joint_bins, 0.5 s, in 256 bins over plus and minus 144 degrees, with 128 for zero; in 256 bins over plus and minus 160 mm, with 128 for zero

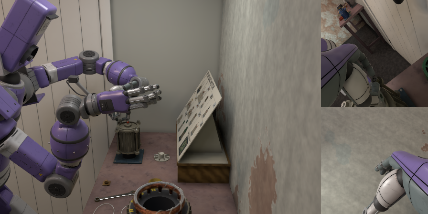R joints 60 -3 15 136 8 -70 79, 545 -237 489, 83 53 17, 52 -85 10, 96, tips 15 -12 123, 21 106 124, 4 106 125, -13 107 122. L joints 125 44 -114 86 116 -108 -154, 437 272 165, 0 0 -100, 97 -23 0, 8, tips 19 -30 106, 18 -62 108, 7 -45 63, -10 -42 56. Torso joints 449. Base. Camera 525 -1099 747, 7 93 -35, 100 -8 0

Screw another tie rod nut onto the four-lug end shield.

128 128 128 128 128 128 128 255 128 128 128 128 128 128 128 128 128 128 128 128 128 139 129 127 142 145 164 25 127 128 128 128 128 128 128 128 134 128 129 133 129 128 128 128
